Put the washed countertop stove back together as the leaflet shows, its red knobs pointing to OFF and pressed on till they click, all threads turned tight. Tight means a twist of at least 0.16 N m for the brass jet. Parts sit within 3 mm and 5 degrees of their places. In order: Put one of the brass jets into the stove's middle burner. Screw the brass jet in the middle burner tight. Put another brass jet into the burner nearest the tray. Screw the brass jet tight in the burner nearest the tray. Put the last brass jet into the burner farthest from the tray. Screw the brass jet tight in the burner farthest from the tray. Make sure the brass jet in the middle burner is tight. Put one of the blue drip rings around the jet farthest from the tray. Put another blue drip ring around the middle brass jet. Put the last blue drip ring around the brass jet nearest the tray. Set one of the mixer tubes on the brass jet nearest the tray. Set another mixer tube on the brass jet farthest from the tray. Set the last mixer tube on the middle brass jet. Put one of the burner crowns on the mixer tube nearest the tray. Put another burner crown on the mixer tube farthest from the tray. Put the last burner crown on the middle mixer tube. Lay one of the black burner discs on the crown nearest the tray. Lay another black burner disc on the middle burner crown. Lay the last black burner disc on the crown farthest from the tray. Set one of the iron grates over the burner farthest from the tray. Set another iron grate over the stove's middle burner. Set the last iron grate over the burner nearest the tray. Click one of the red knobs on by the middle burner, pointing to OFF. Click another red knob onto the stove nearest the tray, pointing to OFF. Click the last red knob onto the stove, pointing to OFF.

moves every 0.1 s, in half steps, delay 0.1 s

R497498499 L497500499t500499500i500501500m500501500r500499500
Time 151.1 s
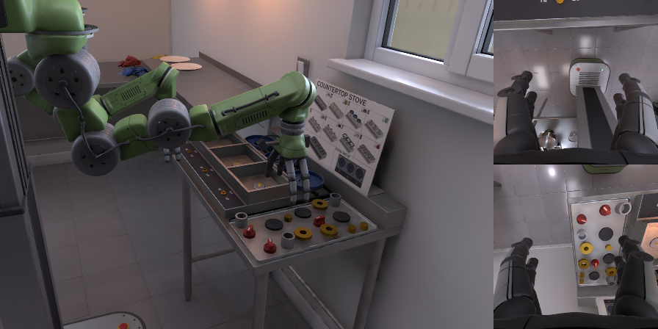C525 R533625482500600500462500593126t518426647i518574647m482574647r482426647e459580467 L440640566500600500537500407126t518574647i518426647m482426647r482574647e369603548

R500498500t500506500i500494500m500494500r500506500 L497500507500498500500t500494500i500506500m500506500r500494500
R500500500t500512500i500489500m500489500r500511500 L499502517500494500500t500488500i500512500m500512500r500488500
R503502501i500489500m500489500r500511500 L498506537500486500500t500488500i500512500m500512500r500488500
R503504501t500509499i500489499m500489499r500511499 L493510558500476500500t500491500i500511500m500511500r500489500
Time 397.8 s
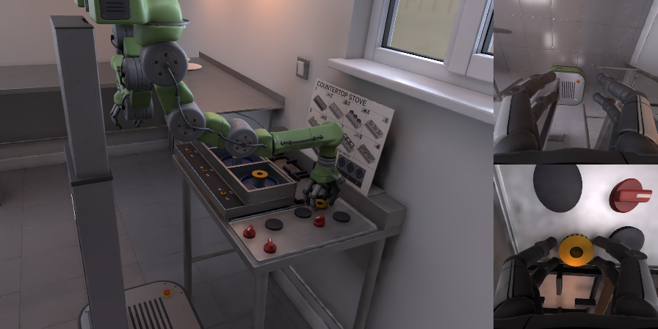C525 R573676546499600500415500447055t519464646i518536646m482536646r482464647e500610523 L382652655500600500587500548060t518538647i518462646m482462646r482538646e411610588

hold
hold
Rt499502500i500497500m500497500r500503500
Rt499508500i500492500m500492500r500508500
Rt500512500i500488500m500488500r500512500
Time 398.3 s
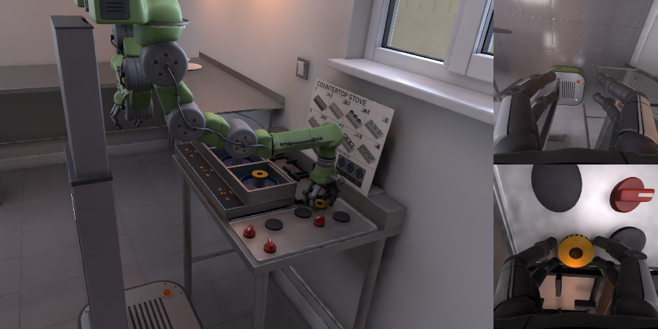C525 R573676546500600500415500447051t518466646i518534646m482534646r482466647e500610523 L382652655500600500587500548060t518538647i518462646m482462646r482538646e411610588

Rt500511500i500488500m500488500r500512500
Rt500501500i500499500m500499500r500501500
Rt500505498i500490497m500492498r500507498
Rt500511496i500482494m500484495r500514495
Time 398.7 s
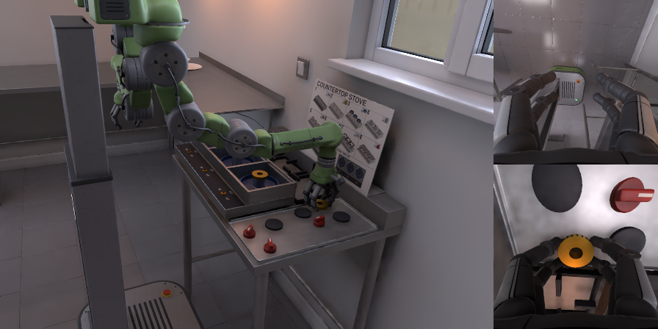C525 R573676546500600500415500447042t518471647i518529647m482529647r482472647e500610523 L382652655500600500587500548060t518538647i518462646m482462646r482538646e411610588

Rt500513496i500481494m500483495r500517495
Rt500514496i500480494m500482494r500518494
Rt500515495i500478493m500480493r500520493
Rt500516495i500477492m500478493r500520493
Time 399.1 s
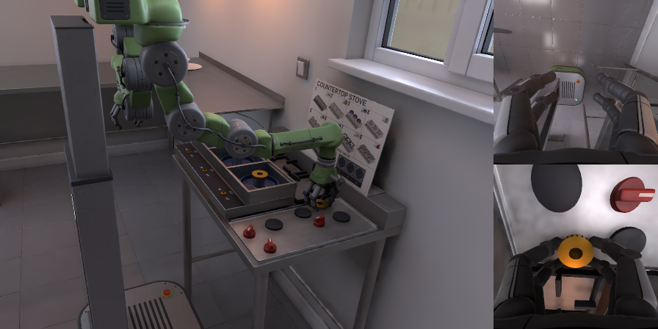C525 R573676546500600500415500447039t519472646i518528646m482527646r482474646e500610523 L382652655500600500587500548060t518538647i518462646m482462646r482538646e411610588

Rm500479493
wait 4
R499496498
hold
hold
hold
R497482499
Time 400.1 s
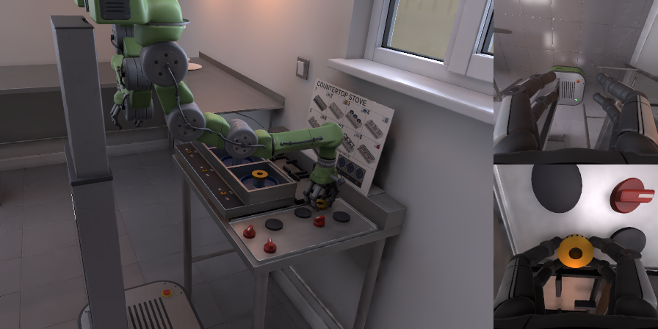C525 R573676546500600500415500447039t519472646i518528646m482527646r482474646e500610523 L382652655500600500587500548060t518538647i518462646m482462646r482538646e411610588

R496466501
R492438506
R481416515
R461408528
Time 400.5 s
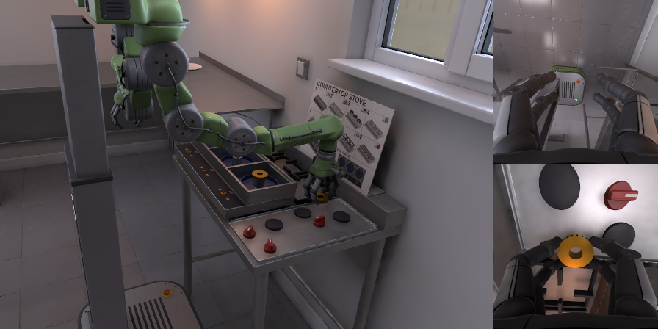C525 R571663548500600500415501447039t519472646i518528646m482527646r482474646e498607523 L382652655500600500587500548060t518538647i518462646m482462646r482538646e411610588

R441416544
R422436559
R413452568
R406470572
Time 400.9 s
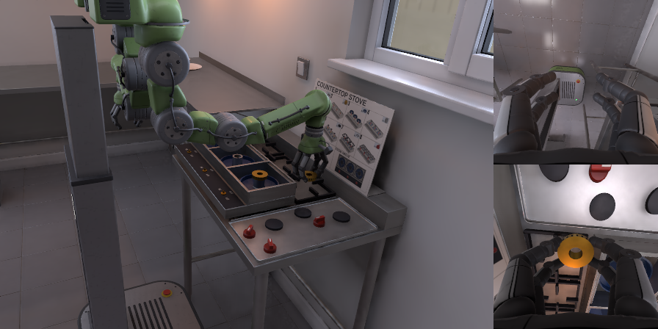C525 R558651558501600500415501447039t519472646i518528646m482527646r482474646e489606526 L382652655500600500587500548060t518538647i518462646m482462646r482538646e411610588

R405482573
R405494573
R405498573t499516495i501477493m501480494r501520494
R404500572i501477493m501480494r501520494
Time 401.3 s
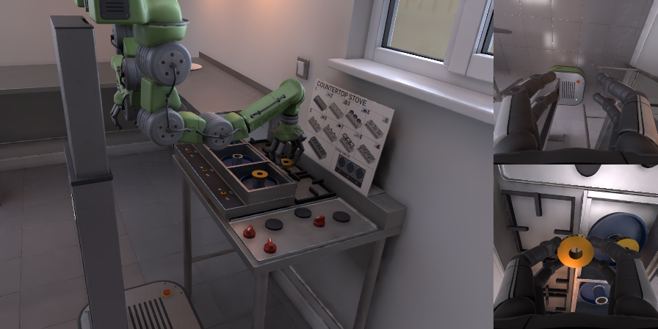C525 R536649575501600500415501447039t519472646i518528646m482527646r482474646e478607529 L382652656500600500588500548060t518538647i518462646m482462646r482538646e411610588

R402500573i501477493m501479494r501520494
R404500572i501477493m501479494r501520494
R404500572i501477493m501479494r501520494
R406502572i501477492m501479493r501520493
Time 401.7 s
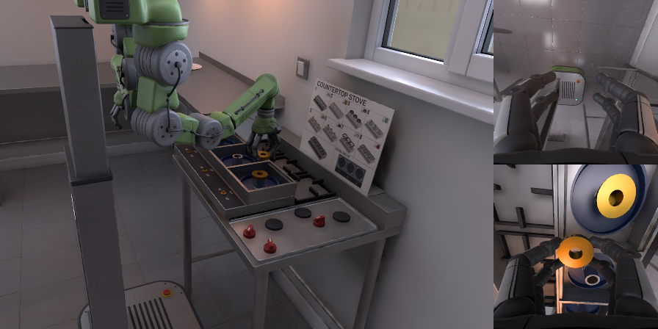C525 R519649588501600500415500447039t519472646i518528646m482527646r482474646e471609532 L382652656500600500587500548060t518538647i518462646m482462646r482538646e411610588

R409504568i501477492m501479493r501520493
R422504559i501477492m502479493r502520493
R437506547i502477492m502479493r502520493
R460514527i502477492m502479493r502520493
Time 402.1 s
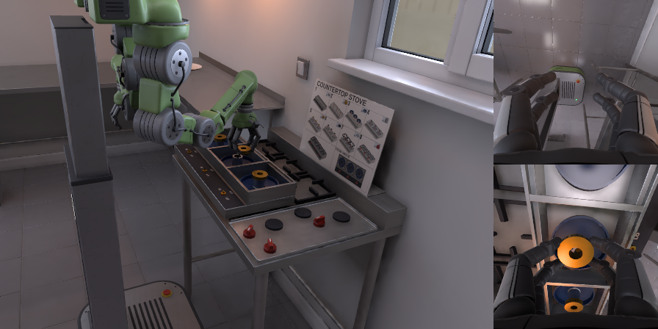C525 R503651601500600500415500447039t519472646i518527646m482527646r482474646e466611537 L382652656500600500588500548060t518538647i518462646m482462646r482538646e411610588

R482516509i502477492m502479493r502520493
R494512499i502477492m502479493r502520493
Ri502477492m502479493r502519493
R501498497i502477492m502479493r502519494
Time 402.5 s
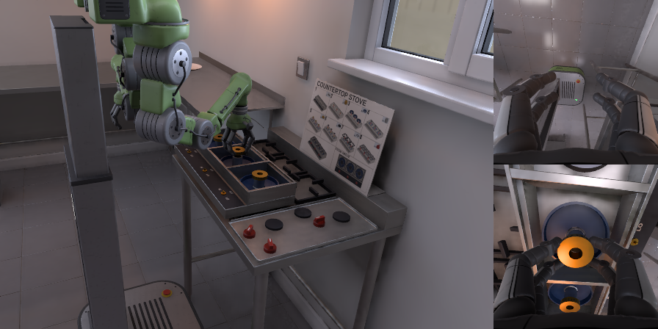C525 R500654603500600500415500447039t519472646i518528646m482527646r482474646e466613538 L382652656500600500587500548060t518538647i518462646m482462646r482538646e411610588

Ri502477492m502479493r502519494
Ri502477492m502479493r502519494
R498500497i502477492m502479493r502519494
R498502497i502477492m502479493r502519494
R498504497i502477492m502479493r502519494
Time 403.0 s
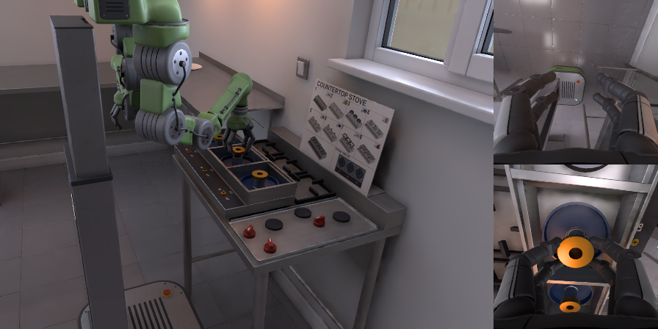C525 R501654603500600500415500447039t519472646i518528646m482527646r482474646e466613538 L382652656500600500587500548060t518538647i518462646m482462646r482538646e411610588

R499504498i502477492m502479493r502519494
R499506498i502477492m502479493r502519494
R499506498i502477492m502479493r502519494
R501506497i502477492m502479493r502519494
